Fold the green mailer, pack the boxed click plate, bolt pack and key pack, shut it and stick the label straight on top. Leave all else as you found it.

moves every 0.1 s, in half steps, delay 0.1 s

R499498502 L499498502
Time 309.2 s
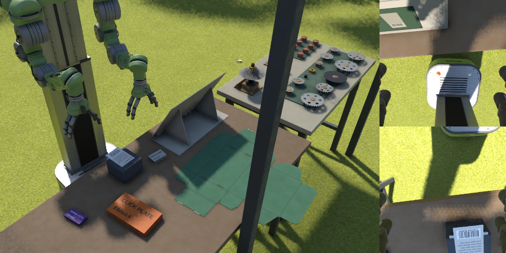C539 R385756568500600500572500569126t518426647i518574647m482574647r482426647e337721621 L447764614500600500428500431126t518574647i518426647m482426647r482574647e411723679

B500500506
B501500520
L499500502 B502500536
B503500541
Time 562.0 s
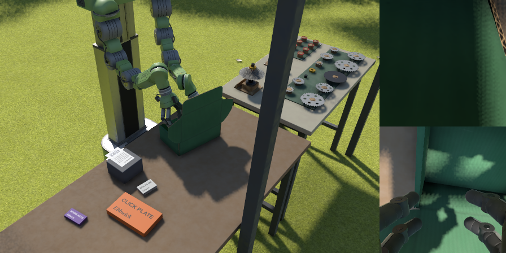C539 R490766591531591474565500576053t518466646i518535647m482534646r482465647e430748661 L533793624554572456562501578004t518514644i518494649m482487646r482506649e477754725

Li500537477m500518493 B505496500
Lm500518492 B505497500
hold
B502499500
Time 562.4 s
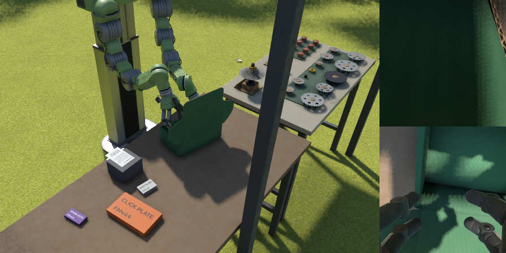C539 R490766589531591474565500576053t518466646i518535647m482534646r482465647e431748658 L534793621554572456562500578004t518514644i518494649m482487646r482506649e478754723

Lm500519492
Lt501482491m500519491 B501499500
B502499500
B504498500
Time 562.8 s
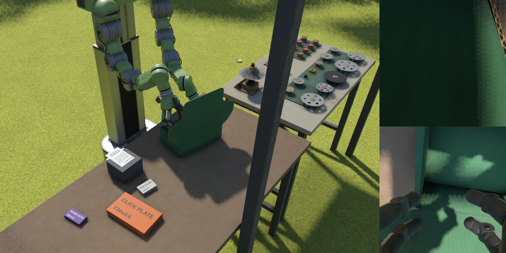C539 R491766588531591474565500576053t518466646i518535647m482534646r482465647e431748657 L534793621554572456563501578004t518514644i518494649m482487646r482506649e478754722

Lm500520491 B505497500
B506497500
Lt500481491 B507496500
L499500502 B507495500
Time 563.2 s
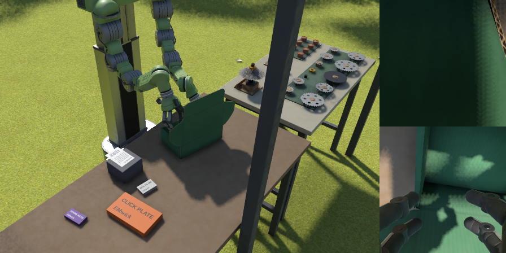C539 R492766586531591474565500576053t518466646i518535647m482534646r482465647e432748656 L535793618554572456562500578004t518514644i518494649m482487646r482506649e479754720

Lm500521490 B508495500
B509495500
B509495500
B509494501
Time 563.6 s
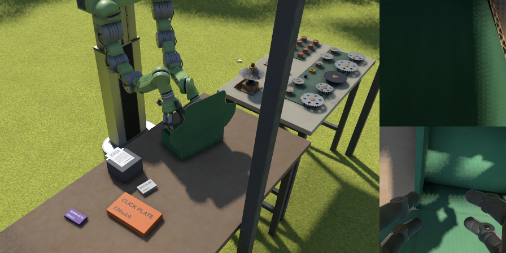C539 R493766582531591474565500576053t518466646i518535647m482534646r482465647e433748652 L536793614554572456562500578004t518514644i518494649m482487646r482506649e480754716

Lt501481490 B509494501
Lm500522489 B510494500
B509495499
Lt500480490 B508495500
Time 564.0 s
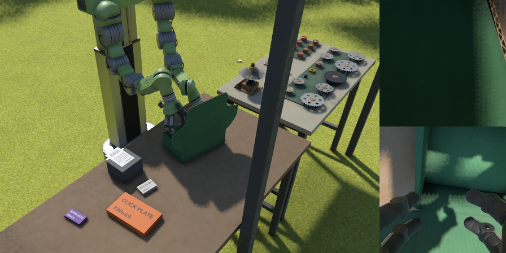C539 R494766578531591474564500576053t518466646i518535647m482534646r482465647e435748648 L538793610554572456562500578004t518514644i518494649m482487646r482506649e481754712

Lm500522489 B507495500
B507496500
Lm500523489 B506497500
B504498500
